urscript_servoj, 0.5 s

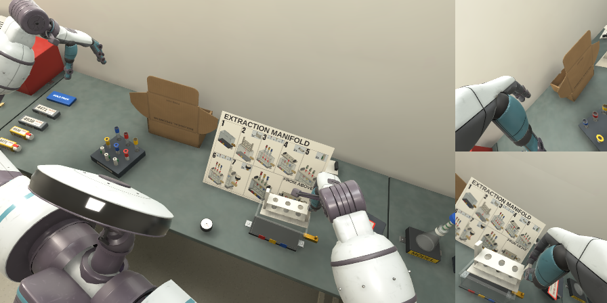R joints 128 73 -69 126 80 -77 39, 653 -280 260, 5 2 -100, 96 26 5, 0, tips 25 44 152, 28 74 155, 9 56 78. L joints 34 77 46 107 82 -99 8, 547 638 321, 0 0 -100, -100 0 0, 119, tips 21 14 152, 30 -130 154, 6 -130 154. Torso joints 282. Camera 39 -313 1063, 56 33 -76, 61 -78 11
servoj([2.2404, 1.2692, -1.2043, 2.1958, 1.3884, -1.3412, 0.6861]) # right
rq_move(255) # right
set_thumb([0.025, 0.044, 0.152]) # right
set_index([0.028, 0.074, 0.155]) # right
set_middle([0.009, 0.056, 0.078]) # right
servoj([0.6004, 1.3486, 0.8007, 1.8688, 1.4374, -1.7292, 0.1375]) # left
rq_move(0) # left
set_thumb([0.021, 0.014, 0.152]) # left
set_index([0.030, -0.130, 0.154]) # left
set_middle([0.006, -0.130, 0.154]) # left
set_torso([0.282])

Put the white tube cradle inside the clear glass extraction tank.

servoj([2.2170, 1.2783, -1.2098, 2.2079, 1.3706, -1.3208, 0.6920]) # right
set_thumb([0.031, 0.072, 0.141]) # right
set_index([0.029, 0.046, 0.143]) # right
